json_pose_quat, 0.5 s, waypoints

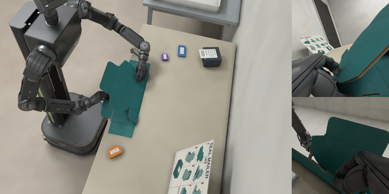R 331 -28 814, 68 61 -41, 32 25 91, 0, tips 15 34 104, 18 44 106, 2 44 104, -10 42 101, -22 41 91. L 454 145 842, -18 -57 -80, -49 76 -43, 52, tips 13 -11 104, 17 -77 105, 4 -76 105, -11 -68 102, -23 -70 92. Base. Camera 794 -928 2373, -13 52 -84, 95 32 6
{"right": {"position": [0.331, -0.028, 0.814], "rotation": [0.215, 0.353, 0.760, 0.501], "gripper": 0.000, "thumb": [0.015, 0.034, 0.104], "index": [0.018, 0.044, 0.106], "middle": [0.002, 0.044, 0.104], "ring": [-0.010, 0.042, 0.101], "little": [-0.022, 0.041, 0.091]}, "left": {"position": [0.454, 0.145, 0.842], "rotation": [0.163, 0.218, -0.924, 0.270], "gripper": 0.052, "thumb": [0.013, -0.011, 0.104], "index": [0.017, -0.077, 0.105], "middle": [0.004, -0.076, 0.105], "ring": [-0.011, -0.068, 0.102], "little": [-0.023, -0.070, 0.092]}, "base": [0.000, 0.000, 0.000]}

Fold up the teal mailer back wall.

{"right": {"position": [0.333, -0.026, 0.812], "rotation": [0.209, 0.360, 0.764, 0.494], "thumb": [0.019, 0.070, 0.081], "index": [0.015, 0.021, 0.093], "middle": [0.004, 0.035, 0.099], "ring": [-0.010, 0.039, 0.100], "little": [-0.023, 0.041, 0.091]}, "left": {"position": [0.450, 0.143, 0.833], "rotation": [0.171, 0.216, -0.925, 0.260], "gripper": 0.034, "index": [0.018, -0.063, 0.105], "middle": [0.003, -0.055, 0.104], "ring": [-0.011, -0.067, 0.102]}}
